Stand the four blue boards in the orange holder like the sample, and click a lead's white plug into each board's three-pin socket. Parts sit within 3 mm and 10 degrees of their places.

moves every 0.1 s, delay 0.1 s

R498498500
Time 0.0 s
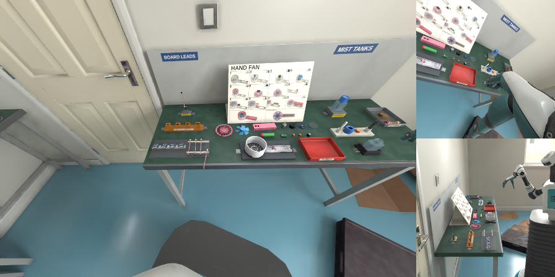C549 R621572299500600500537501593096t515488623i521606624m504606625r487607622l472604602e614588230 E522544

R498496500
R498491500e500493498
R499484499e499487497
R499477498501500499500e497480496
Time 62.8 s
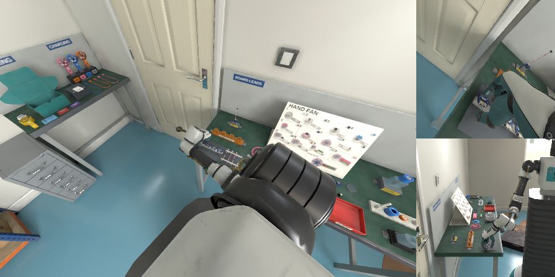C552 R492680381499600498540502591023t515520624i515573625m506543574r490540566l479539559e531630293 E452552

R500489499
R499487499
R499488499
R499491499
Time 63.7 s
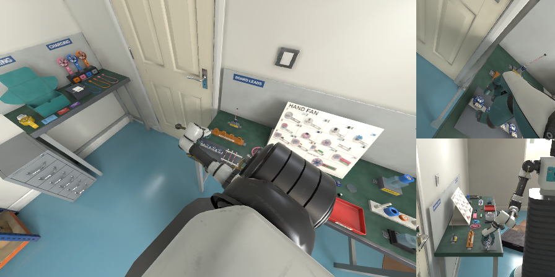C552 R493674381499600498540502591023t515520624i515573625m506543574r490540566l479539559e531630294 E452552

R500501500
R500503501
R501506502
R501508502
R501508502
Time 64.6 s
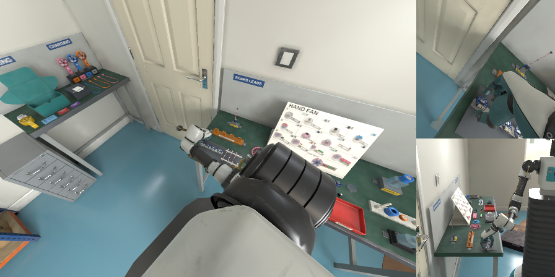C552 R493679382499600498540502591023t515520624i515573625m506543574r490540566l479539559e531629294 E452552

hold
R500499499
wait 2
Rt500504500i500496500
hold
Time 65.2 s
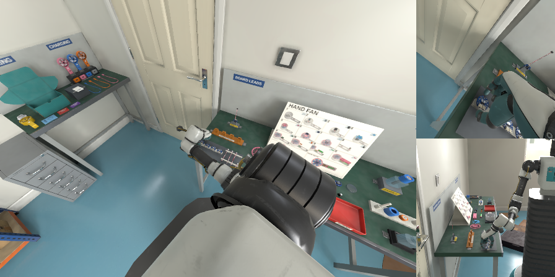C552 R493680382499600498540502591023t515520624i515573625m506543574r490540566l479539559e531629294 E452552

Rt500504500
Rt500503500i500496500
Rt500503500
Ri500496500
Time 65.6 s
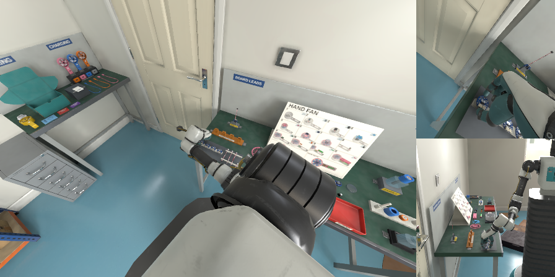C552 R493680382499600498540502591016t515525624i515569625m506543574r490540566l479539559e531629294 E452552

Rt500501500i500499500r500500499
Rm500500498r500500498l500500498
Rt500503500i500498500r500500497
Rm500500498
Rm500500498l501501499
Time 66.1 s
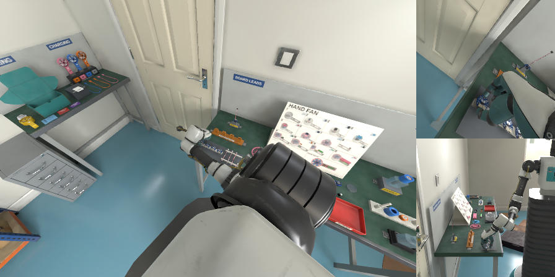C552 R493680382499600498540502591015t515525624i515567625m506543572r490540563l478539558e531629294 E452552

hold
Ri500498499r500500499
Rl500500499
R500498499
R500496499
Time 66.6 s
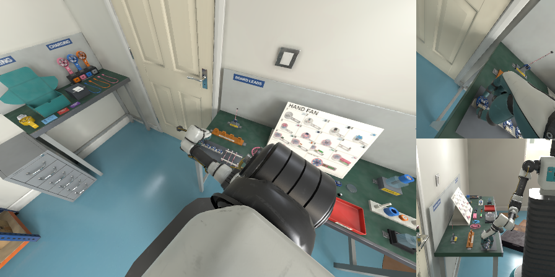C552 R490679382499600498541502591015t515525625i515567625m506543570r490540562l479540556e527629294 E452552

R500495499
R499494499t500503499
R499495499
hold
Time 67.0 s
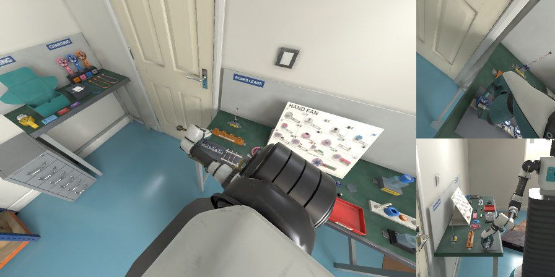C552 R493678382499600498540502591014t515526624i515567625m506543570r490540562l479540556e531629294 E452552

hold
hold
hold
R500498499
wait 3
R504494503
R510488508
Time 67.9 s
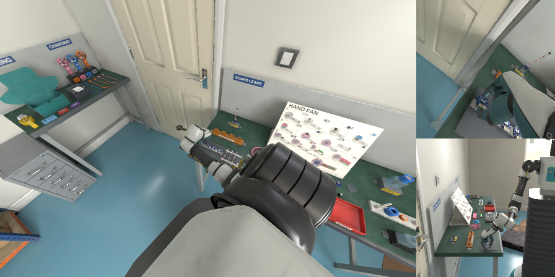C552 R493678382499600498540502591014t515526624i515567625m506543570r490540562l479540556e531629294 E452552

R521483516500501500500
R530482521501503499500
R538482526501505499500
R540485527501505499500
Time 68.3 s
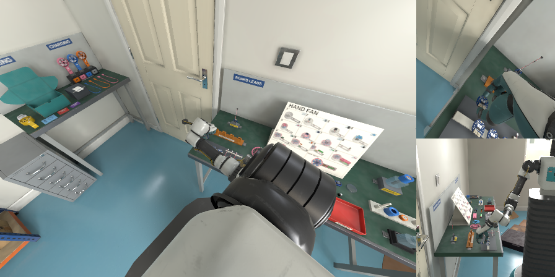C552 R500672389500600499544501590014t515526624i515567625m506543570r490540562l479540556e534627299 E452552

R536489529501504499500
R529494529
R519498525501501500500
R512501519
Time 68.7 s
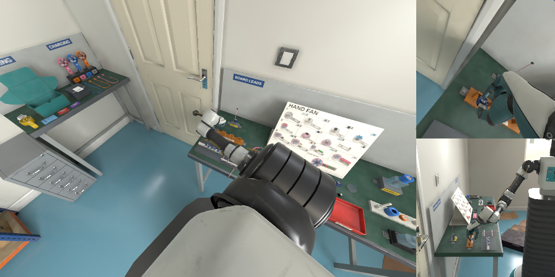C552 R516669401500600499547500588014t515526624i515567625m506543570r490540562l479540556e546621309 E452552

R506505510
R502506504
R499505500
R499502499
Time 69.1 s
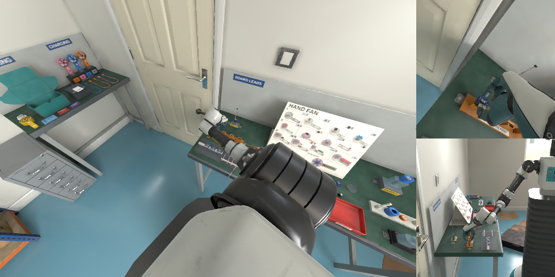C552 R518672405500600500547500588014t515526624i515567625m506543570r490540562l479540556e545619312 E452552

hold
R500499499
hold
hold
hold
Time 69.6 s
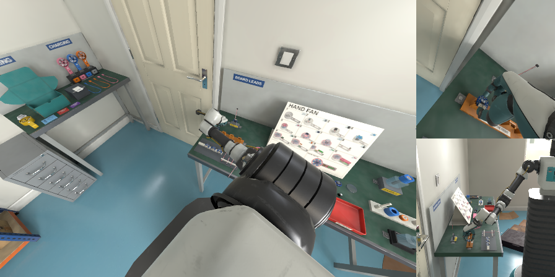C552 R518672405500600500547500588014t515526624i515567625m506543570r490540562l479540556e545619312 E452552

Rt500501500i500499500
Rt501500500i500499500
Rt500498500i500502500
Rt500496500i500504500
Ri500504500
Rt500497500i500503500m500500501r500500501l500500501
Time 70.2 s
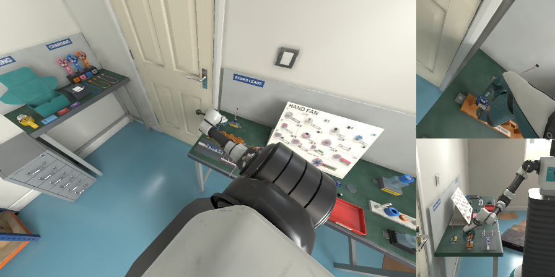C552 R518672405500600500547500588018t515523624i515570625m506543570r490540562l479540556e545619312 E452552

Rt500498500i500502500m500500502r500500502l500500502
Rm500500503
Rr500500502l500500502
Rr500500502
Rm500501501
Rl500499501
R500496499
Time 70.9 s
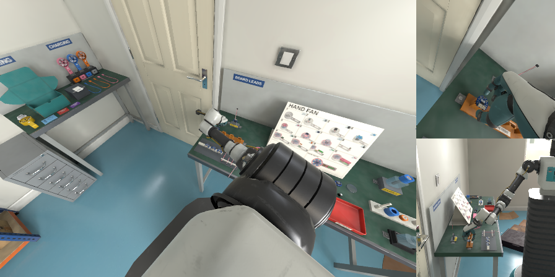C552 R518672405500600500547500588022t515521624i515573625m506544574r490540566l478539559e545619312 E452552

R500492499
R498488496
R495486491500501500500
R490490481499502500500
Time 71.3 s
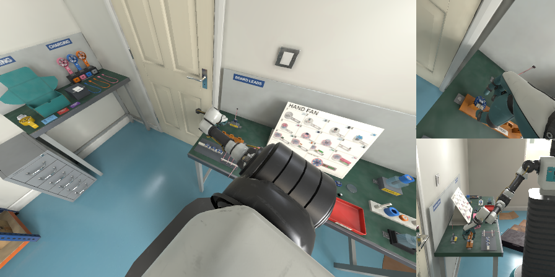C552 R518670405500600500547500588023t515521624i515573625m506544574r490540566l478539560e546619312 E452552

R482497469499504500500
R477503459499505500500
R474504455499505501500
R475505456499505501500
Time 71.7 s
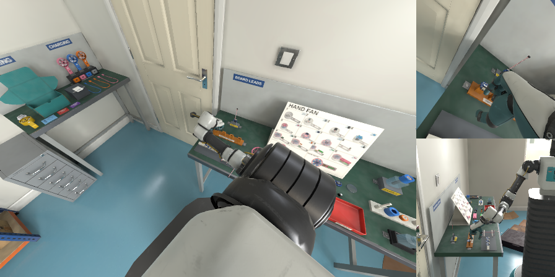C552 R510669389500600499553501585023t515521624i515573625m506544574r490540566l478539560e544625302 E452552

R476507458499505501500
R481509466499504500500
R488510478
R494507490
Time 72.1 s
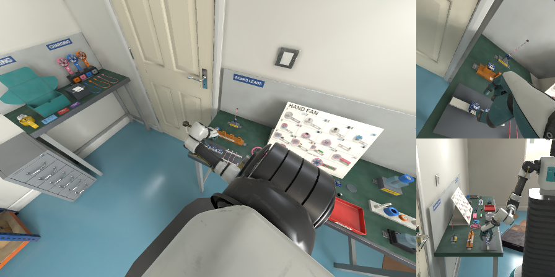C552 R500672377499600498558502582023t515521624i515573625m506544574r490540566l478539560e535629293 E452552

R498504496
R499500499
hold
hold
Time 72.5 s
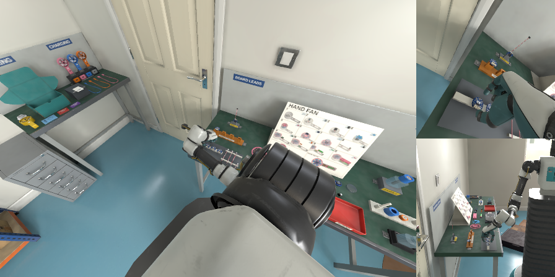C552 R502674375499600498557502582023t515521624i515573625m506544574r490540566l478539560e537630291 E452552

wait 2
R499501500
R500504500
R500507499
R500508499
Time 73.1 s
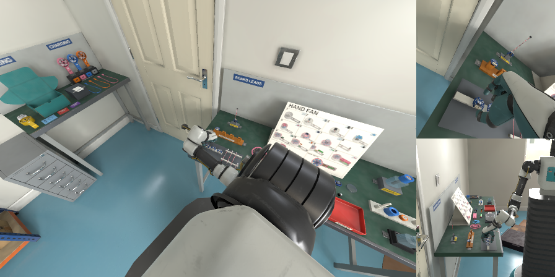C552 R502676376499600498557502582023t515521624i515573625m506544574r490540566l478539560e537630291 E452552

R500508499
R499506500
R500504499
R499502499
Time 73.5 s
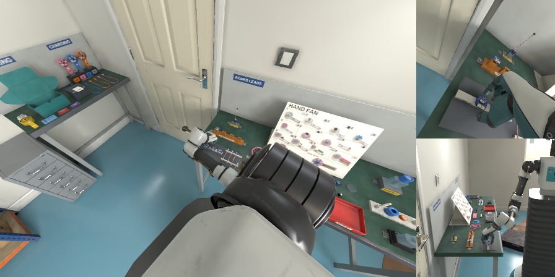C552 R502679376499600498557502582023t515521624i515573625m506544574r490540566l478539560e536630291 E452552

hold
hold
R500499500
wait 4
R500498500
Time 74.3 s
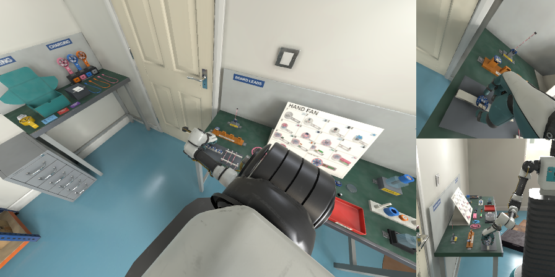C552 R502680376499600498557502582023t515521624i515573625m506544574r490540566l478539560e536630291 E452552

hold
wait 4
Rt500505500i500496500
hold
Ri500496500
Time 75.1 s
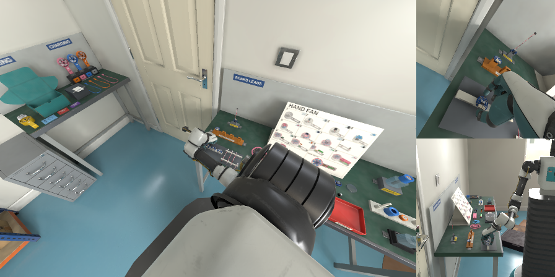C552 R502680376499600498557502582019t515523624i515571625m506544574r490540566l478539560e536630291 E452552

Rt500504500i500496500
Rt500501500i500498500m500500499r500500499l501500499
Rt500502500i500498500m500500498r500500498l501501498
Ri500497499m500500497
Rt500503499r500500498l500501498
hold
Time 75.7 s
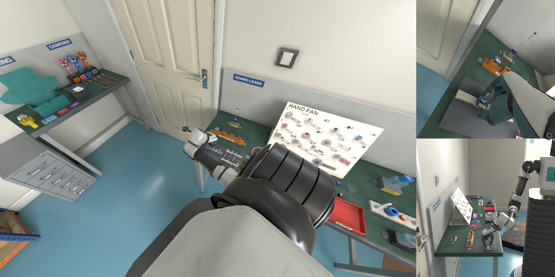C552 R502680376499600498557502582015t515526624i515567625m506544572r490540564l479540558e536630291 E452552

Ri500498500
Rm500500499
hold
R500497499
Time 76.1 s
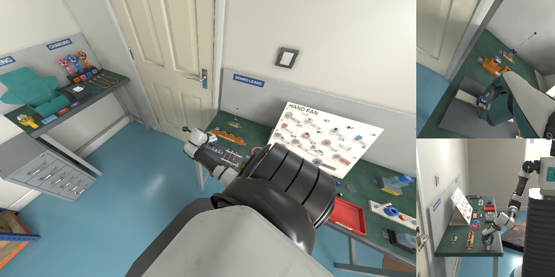C552 R502680376499600498557502582014t515527624i515568625m507544570r490540563l479540557e536630291 E452552

R500496499
R499495499
R499494499
R499494500
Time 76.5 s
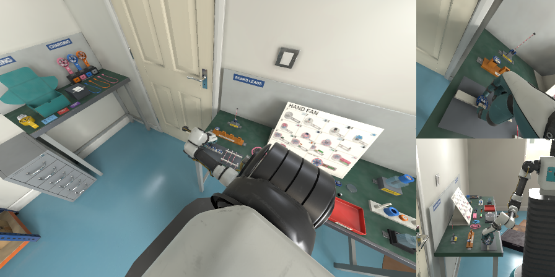C552 R502679376499600498557502582014t515527624i515568625m507544570r490540563l479540557e537630291 E452552

hold
hold
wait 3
R504495502
R509490506
